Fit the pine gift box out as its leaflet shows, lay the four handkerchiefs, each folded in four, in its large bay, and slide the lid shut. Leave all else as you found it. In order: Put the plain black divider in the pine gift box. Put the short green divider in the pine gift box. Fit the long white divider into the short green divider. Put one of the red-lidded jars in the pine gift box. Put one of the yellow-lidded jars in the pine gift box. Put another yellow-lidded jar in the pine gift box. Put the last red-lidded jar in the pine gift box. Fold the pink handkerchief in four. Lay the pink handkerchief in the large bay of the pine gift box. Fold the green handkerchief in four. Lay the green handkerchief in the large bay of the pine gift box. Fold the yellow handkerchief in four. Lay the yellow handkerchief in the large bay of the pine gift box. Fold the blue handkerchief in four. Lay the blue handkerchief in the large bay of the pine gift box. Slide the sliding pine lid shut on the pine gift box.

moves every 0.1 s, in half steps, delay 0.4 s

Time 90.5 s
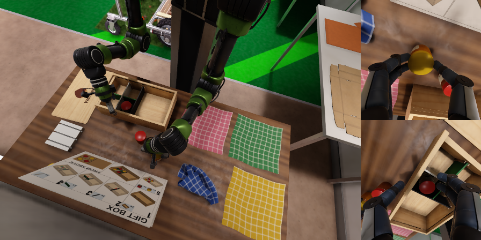C565 R432671341501600500466500594066t500458645i512540646m488540646e456653428 L487688291500600500401500513043t500532645i512471646m488471646e544653362

R403496421499522501500
R403496421499522501500
R406498421499522501500
R412500416499522501500
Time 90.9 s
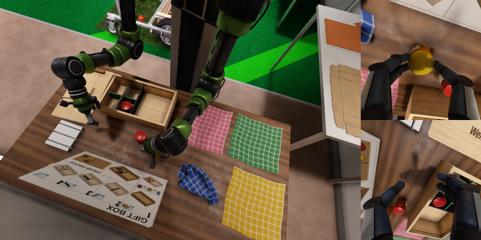C565 R416671327501600501478500598066t500458645i512541646m488540646e448651414 L487688291500600500401500513043t500532645i512471646m488471646e544653362

R419502412499522501500
R433506409499520501500
R444510410499516501500
R457512408499516501500
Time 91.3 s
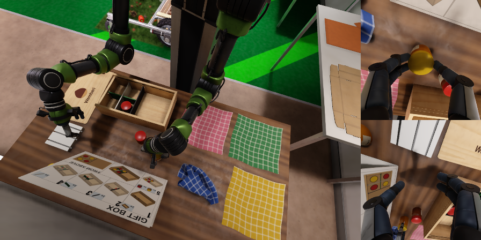C565 R399671314501600501491499600066t500458645i512541646m488540646e439645401 L487688291500600500401500513043t500532645i512471646m488471646e544653362

R466514406499514501500
R470516404497514503500
R471518406497514503500
R473522410497514503500
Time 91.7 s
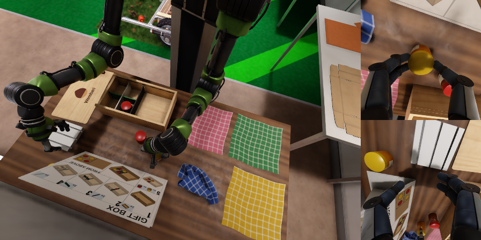C565 R387672299501600501503499600066t500458645i512541646m488540646e430637388 L487688291500600500401500513043t500532645i512471646m488471646e544653362

R476526420499514501500
R486530444
R494534470
R499538490
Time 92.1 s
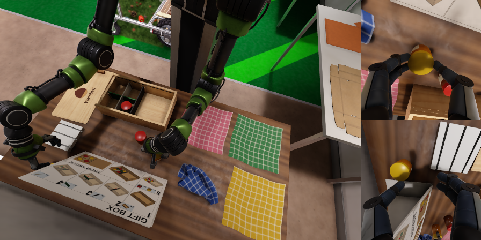C565 R380675283501600501511499599066t500458645i512541646m488540646e425626375 L487688291500600500401500513043t500532645i512471646m488471646e544653362

R501538499
R501534501
R501528501
R503522503
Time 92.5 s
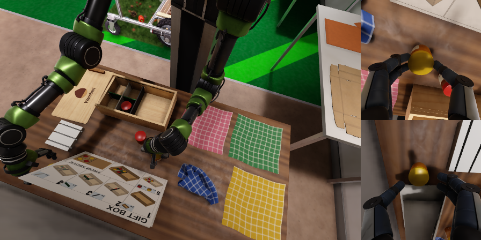C565 R377680272501600501517499599066t500458645i512541646m488540646e421612365 L487688291500600500401500513043t500532645i512471646m488471646e544653362

R503514503
R503506503
hold
hold
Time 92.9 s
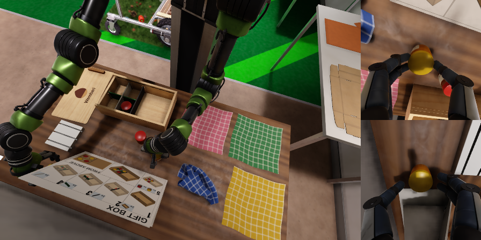C565 R377686272501600501517499599066t500458645i512541646m488540646e420608363 L487688291500600500401500513043t500532645i512471646m488471646e544653362

hold
hold
hold
R504496507
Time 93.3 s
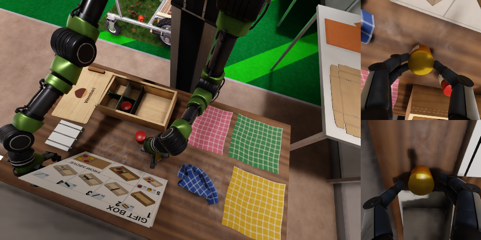C565 R377688271500600500517500599066t500458645i512541646m488540646e419606361 L487688291500600500401500513043t500532645i512471646m488471646e544653362

hold
R504496507
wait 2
R501496504
hold
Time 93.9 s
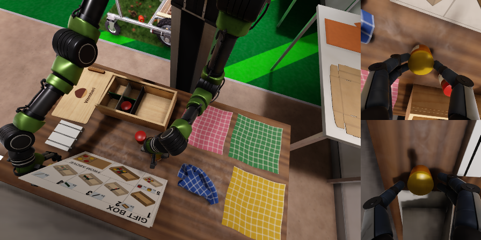C565 R377688272500600500517500599066t500458645i512541646m488540646e420607362 L487688291500600500401500513043t500532645i512471646m488471646e544653362

Rt500503500i500497500m500498500
Rt500505500m500497500
R504494504t500503500i500497500
Rt500505500i500495500m500495500
Rt500505500i500495500m500495500
Ri500495500m500495500
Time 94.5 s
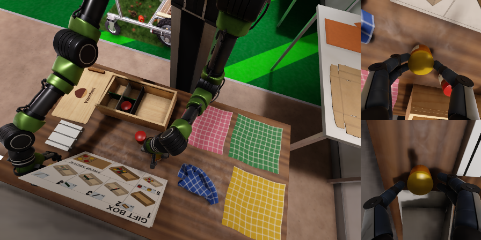C565 R377688272500600500517500599064t500459645i512540646m488540646e420608362 L487688291500600500401500513043t500532645i512471646m488471646e544653362

Rt500505500i500495500m500495500
Rt500500501i500495500m500495500
Rt500499500i500495500m500495500
Ri500495500m500495500
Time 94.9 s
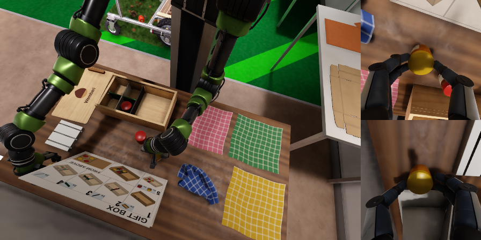C565 R377688272500600500517500599053t500464645i512535646m488535646e420609363 L487688291500600500401500513043t500532645i512471646m488471646e544653362

Ri500495500m500495500
Rt500504500i500498500m500499500
Rt500510499i500495499m500495499
Rt500516497i500491498m500492498
Rt500516496i500489497m500489497
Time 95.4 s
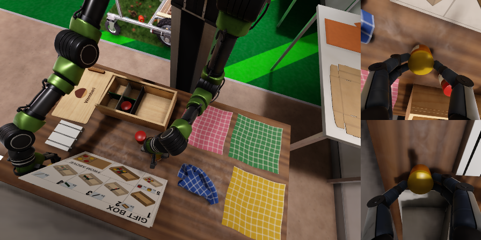C565 R377688272500600500517500599048t500465645i512529647m488529646e420609363 L487688291500600500401500513043t500532645i512471646m488471646e544653362

Rt500516496i500487497m500487497
hold
hold
R501492504
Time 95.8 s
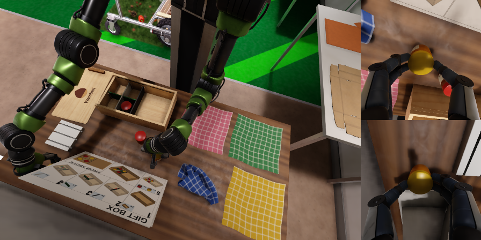C565 R377688272500600500517500599044t500467645i512528647m488528646e420609363 L487688291500600500401500513043t500532645i512471646m488471646e544653362

R501486504
R501474507
R500462508
R500450511
R502444517
R506440536
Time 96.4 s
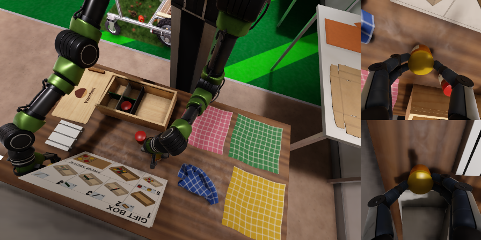C565 R377687272501600500517499599043t500468645i512528647m488528646e420609363 L487688291500600500401500513043t500532645i512471646m488471646e544653362

R513442557
R516446578
R523452591
R527458598
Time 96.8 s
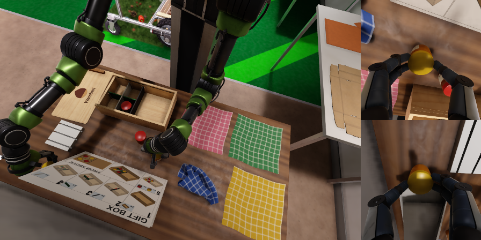C565 R377681273500600500517500599043t500468645i512528647m488528646e422614366 L487688291500600500401500513043t500532645i512471646m488471646e544653362

R534464600
R543468603501490499500
R553472605501480499500
R561476605501474499500
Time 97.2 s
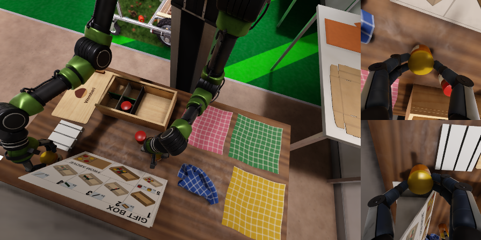C565 R379672284500600500517500599043t500468645i512528647m488528646e425626376 L487688291500600500401500513043t500532645i512471646m488471646e544653362

R567480605500470500500
R571482604500470500500
R574484604501468499500
R575486602503468500500
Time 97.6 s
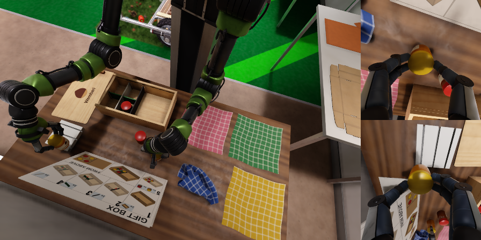C565 R386666300500600500513500599043t500468645i512528647m488528646e431637388 L487688291500600500401500513043t500532645i512471646m488471646e544653362

R572486602503468500500
R572488602501470499500
R571488601501470499500
R567492594501474499500
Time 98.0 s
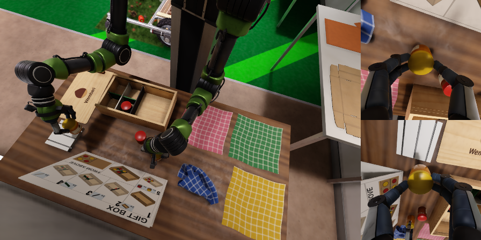C565 R397663317500600499496501600043t500468645i512528647m488528646e438645401 L487688291500600500401500513043t500532645i512471646m488471646e544653362

R562494585501480499500
R555498578501484499500
R553500573501484499500
R551504573501484499500
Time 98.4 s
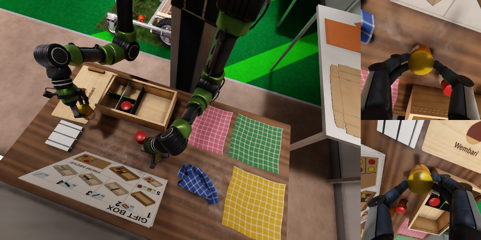C565 R409661334499600500479500598043t500468645i512528647m488528646e446650414 L487688291500600500401500513043t500532645i512471646m488471646e544653362

R549508569501486499500
R537520553500490500500
R523534533
R512546516
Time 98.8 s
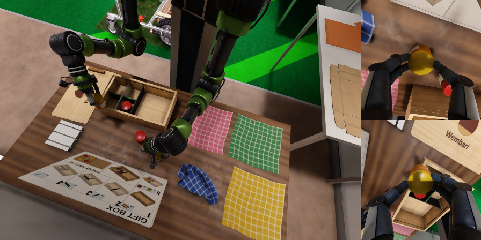C565 R419661347500600500468500595043t500468645i512528647m488528646e452653425 L487688291500600500401500513043t500532645i512471646m488471646e544653362

R506550506
R503552503
R500550503
R500548503
